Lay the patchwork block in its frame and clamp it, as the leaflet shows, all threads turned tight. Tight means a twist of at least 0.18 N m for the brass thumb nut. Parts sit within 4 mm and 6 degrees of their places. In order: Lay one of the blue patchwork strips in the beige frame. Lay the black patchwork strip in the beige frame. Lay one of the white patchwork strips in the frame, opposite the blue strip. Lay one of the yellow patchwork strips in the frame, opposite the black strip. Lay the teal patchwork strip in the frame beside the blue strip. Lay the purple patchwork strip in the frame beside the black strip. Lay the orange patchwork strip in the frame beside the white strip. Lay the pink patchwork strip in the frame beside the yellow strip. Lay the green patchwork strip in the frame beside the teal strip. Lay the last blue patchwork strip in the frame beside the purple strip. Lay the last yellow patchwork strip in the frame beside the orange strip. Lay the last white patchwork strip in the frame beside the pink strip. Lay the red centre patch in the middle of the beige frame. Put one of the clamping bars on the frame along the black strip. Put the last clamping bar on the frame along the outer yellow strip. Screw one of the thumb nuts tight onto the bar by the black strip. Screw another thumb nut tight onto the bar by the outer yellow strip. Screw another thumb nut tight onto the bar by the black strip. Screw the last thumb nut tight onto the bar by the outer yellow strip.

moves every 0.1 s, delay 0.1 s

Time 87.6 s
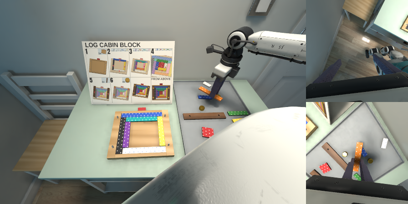C548 R567616362500600500570500571022e613536304 L388559211500600500582500557128e405502138 E466548

R458500470500487500500
R458501469499487501500
R458501470499487501500
R457500470499486500500
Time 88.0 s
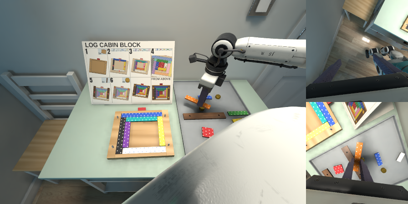C548 R549616349500600500554500584022e611537307 L388559211500600500582500557128e405502138 E466548

R458500470500486500500
R458500469500487501500e481509520
R458500470499487501500e476508523
R458500470499487500500e471511525
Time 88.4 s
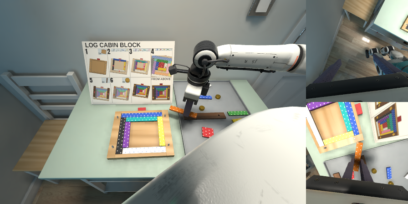C548 R537615337500600501536499593022e610541316 L394558212500600500582500557128e411502140 E466548

R458500470500487500500
R458500470500487500500
R458500469499487500500
R458501469499487501500
